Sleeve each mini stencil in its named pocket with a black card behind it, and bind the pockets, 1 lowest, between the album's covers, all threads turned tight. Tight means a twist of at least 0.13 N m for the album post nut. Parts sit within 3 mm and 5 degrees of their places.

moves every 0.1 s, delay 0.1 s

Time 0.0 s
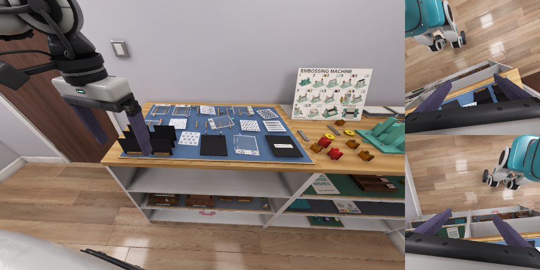C541 R601555257500600500404500528128e614497183 L444566310500600500404500527128e379500273 E517541

hold
R500497500 L500497500
R500491500e500491500 L500491500e500491500
R500485500e500483500 L500484500e500483500
R500484500e501482500 L500484500e500482501
R500489500e501488500 L500489500e500488501
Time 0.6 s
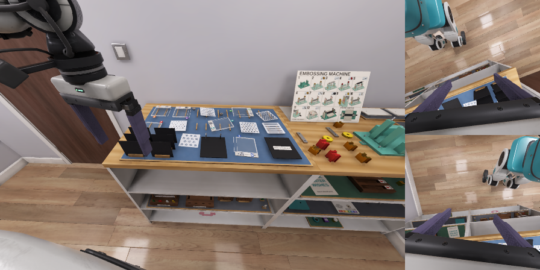C541 R601555257500600500404500528128e614497183 L444566310500600500404500527128e379501272 E517541

hold
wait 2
R500499500
hold
E495503
E475513
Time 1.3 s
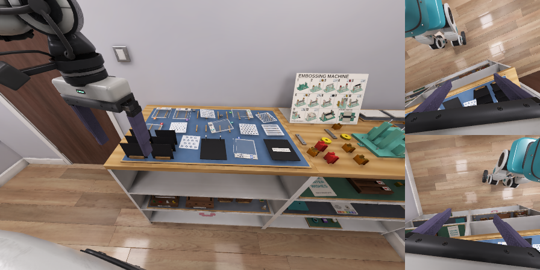C541 R601555257500600500404500528128e614497183 L444566310500600500404500527128e379500273 E517541

E450527
E435535
E442532
hold
hold
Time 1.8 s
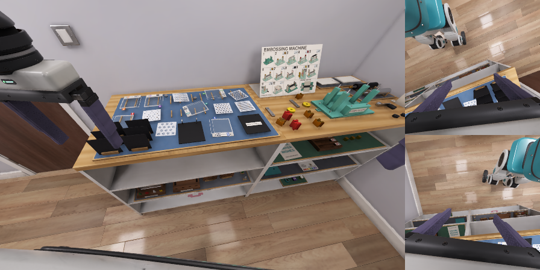C549 R591553282500600500400500505128e621494213 L427563297500600500400500504128e372497246 E503548

hold
hold
hold
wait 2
B503500497
B512500488
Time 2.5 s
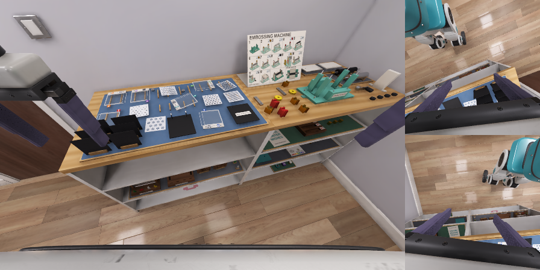C550 R588552287500600500400500499128e621493221 L423563293500600500400500499128e371497239 E500550

B526499475
R501501502 L501501503 B539499462
B550498452
B556497446
B559497443
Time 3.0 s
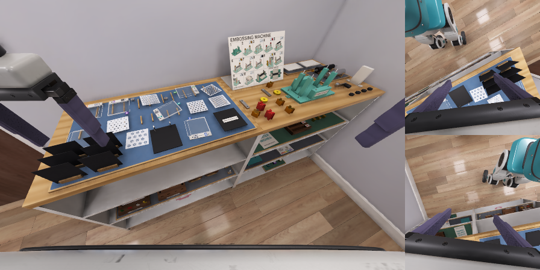C550 R588552287500600500400500499128e622493221 L423563293500600500400500499128e371496239 E500550

B558497443
B553497448
B544498456
B533499467
B520500480
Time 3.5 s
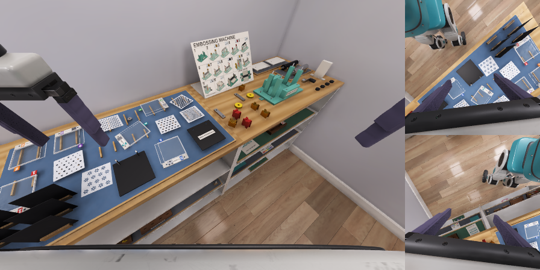C551 R588552287500600500400500499128e621493220 L423563293500600500400500499128e371496235 E500550

B507500495
R499499499 B500500509
L499499498 B500500523
B503500536
L499501501 B506500547
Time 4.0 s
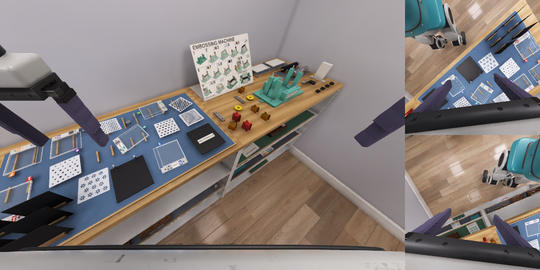C550 R587552288500600500400500499128e621493219 L423562293500600500400500499128e371496241 E500550

L499501500 B507500556
R499500500 B507500564
B508501570
B508501573
B508500573
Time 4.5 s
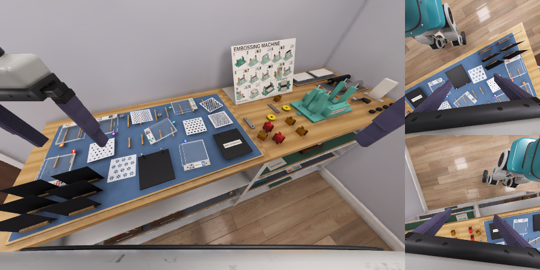C550 R587552288500600500400500499128e621493217 L423563293500600500400500499128e372497242 E500550

R500500500 L500500499 B507500570
B507501565
B506501557
B505500548
B504500537
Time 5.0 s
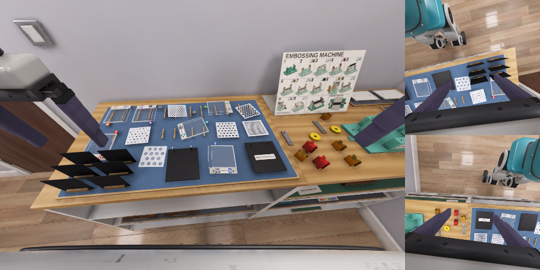C551 R587552288500600500400500499128e621493221 L423563293500600500400500499128e371497238 E500550

R501500499 L501499500 B502500524
B501500511
R501500499 L501500501
hold
hold
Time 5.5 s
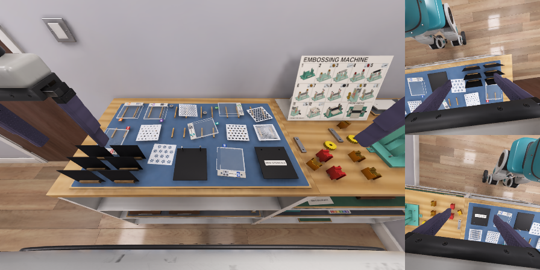C550 R588552287500600500400500499128e621493221 L423563293500600500400500499128e371497239 E500550

hold
hold
hold
L498500500500498500500
L496499500501496500500
L493498501501493499500
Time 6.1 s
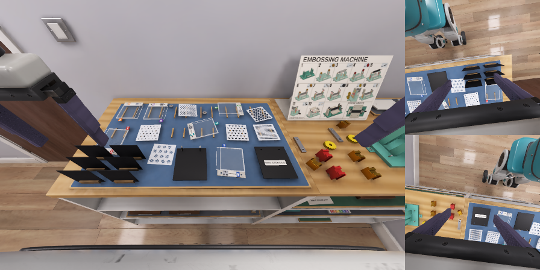C551 R588552287500600500400500499128e621493221 L422563293500600500400500497128e371497239 E500550

L491498501501491499500e497501491
L489498501501489499500e498500489
L487498500502487499500e497503488
L485498500502484499500e495506487
L484499500501482498500e494507487
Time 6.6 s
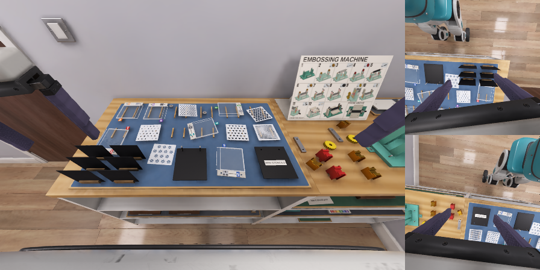C551 R588552287500600500400500499128e621493221 L416562294502600503403503476128e369498233 E500550

L483500500501481497500e494508486
L483500499501480497500e494510485
L484501499501478497500e494511485
L484502499501477496500e493514485
L485503499501477495500e493516486
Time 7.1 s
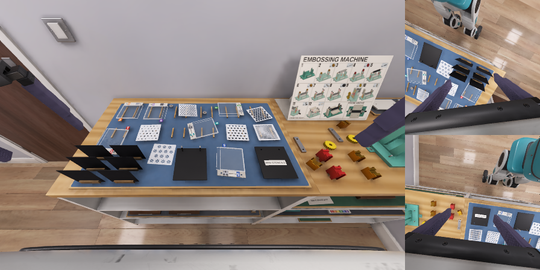C551 R588552287500600500400500499128e621493221 L407562293506600507420509440128e365504225 E500550

L486505499500477494500e493518487
L488506499499476493500e493521490
L491508500498476493500
L494509501497477492500e495519495
L496510502497478492500e495522498
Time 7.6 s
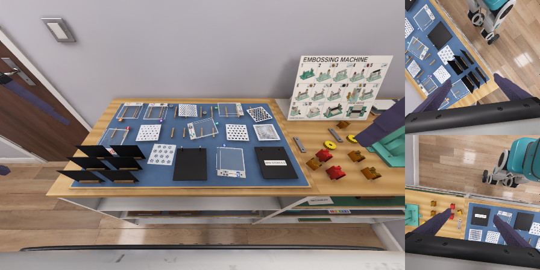C550 R588552287500600500400500499128e621493221 L401565293516598511457517411128e362515219 E500550

L499510503497478493500e495524501
L502510504496479493500e496523505
L505511505495480493500e497521509
L507510507494481493500e496522511
L509509508494482494500e498518514
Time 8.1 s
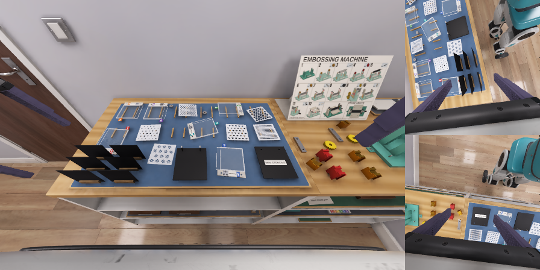C551 R588552287500600500400500499128e621493221 L402571295526596512498513401128e359527220 E500550

L511508509494483496500
L512507509494484497500
L512505510494485498500e501510518
Re500497500 L511504510494486499500e502505519
Re499499500 L511504510494487500500e502501519
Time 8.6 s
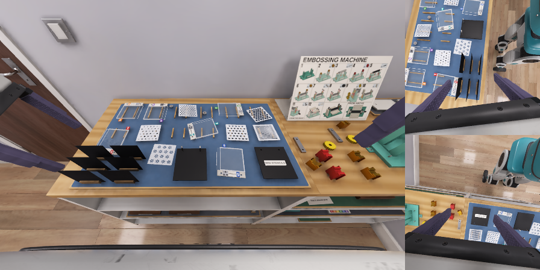C551 R588553287500600500400500499128e621494221 L408575300529595509529500404128e359536229 E500550

L511502510494486501500e503500521
Re499499500 L510500510495486502500e503497519
Re498500500 L507500508496487503500e503494517
L505498508496488504500e504494515
L504498507497489505500e505491515
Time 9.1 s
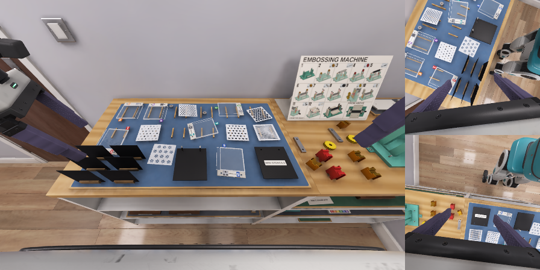C551 R588552287500600500400500499128e621492221 L413575306524597506552493415128e360535239 E500550

L503498507498489505500e504490512
L502497506498490505500e504489511
L500497506499491504500e504489509
L499496506499491504500e503490507
L498496504499492504500e503493507
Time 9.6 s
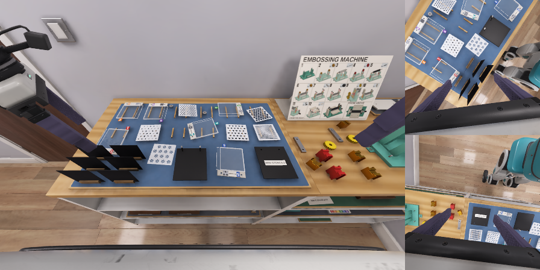C551 R588552287500600500400500499128e621492220 L413574309514599506568495427128e362529246 E500550

L498497503500493504500e503492505
L498498503500494504500
L499497503500496503500
L499498502500497502500
hold
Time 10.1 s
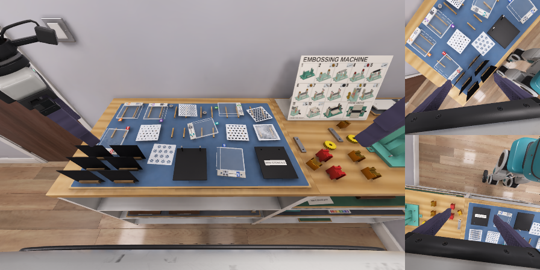C550 R588552287500600500400500499128e621493220 L413572311507600506576499435128e364525250 E500550

L499500500500499500500
hold
L500500500
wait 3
R501500500500503500500
R503501500501506501500e505507498
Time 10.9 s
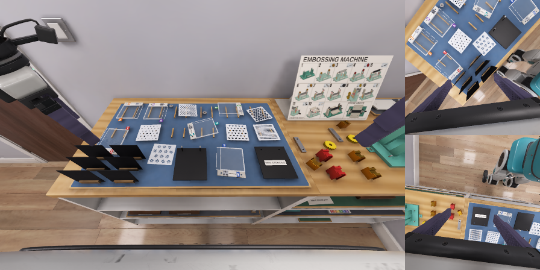C551 R588552287500600500400500499128e621493220 L412572311506600506578500437128e364525250 E500550

R506502500501510503500
R507504499501514504500
R508505499501517504500e507514492
R508506500501520505500e509519493
R509508500501524506500e510521493 Le501496498
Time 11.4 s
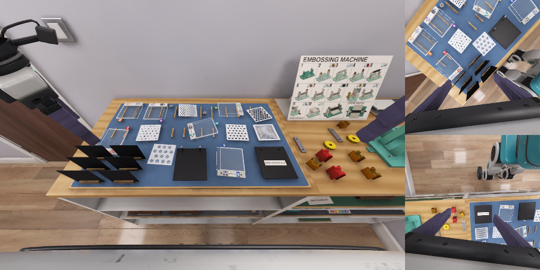C550 R591553287495600502402494521128e624498218 L412572311506600506578499437128e364525250 E500550

R508510501500526507500e510523494
R506512502499527508500e510526497
R503514503497528508500e511529499
R500515505496529509500e510529503
R497516507495530509500e509530506
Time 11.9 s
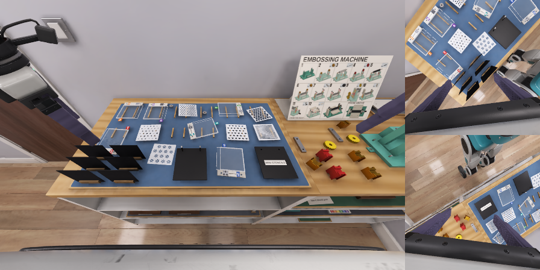C550 R594558288484598507423483561128e630512215 L412572311506600506578499437128e364524249 E500550

R494517509494530509500e508532510
R489517511492528508500e507530516
R486515513491527507500e505525522
R484514515491527506500e504523523
R481512515491526505500
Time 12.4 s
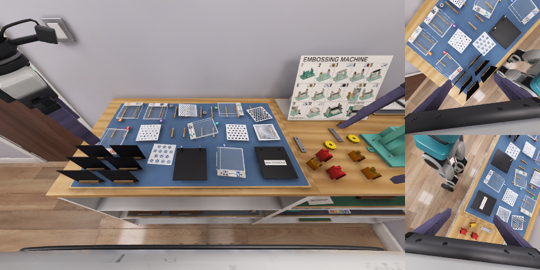C551 R590568294471595507475486596128e634528222 L412572311506600506578500437128e364524249 E500550

R480510515490525503500e500517529
R480508516490524501500e498511531 Le501498500
R479506516491522499500e496504530 Le501499500
R481503515493521497500e496500530
R483501514494521495500e494497528 Le500500499
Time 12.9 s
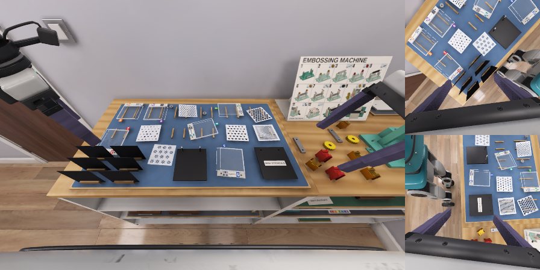C551 R579574302470595503521503598128e633536238 L412572311506600506578500437128e364524249 E500550

R485501513494520495500e493493526 Le500501500
R488499512496519494500e492490523
R490498511497518493500e493488520
R492497510498516494500e492488519
R495497509499514494500e493488515
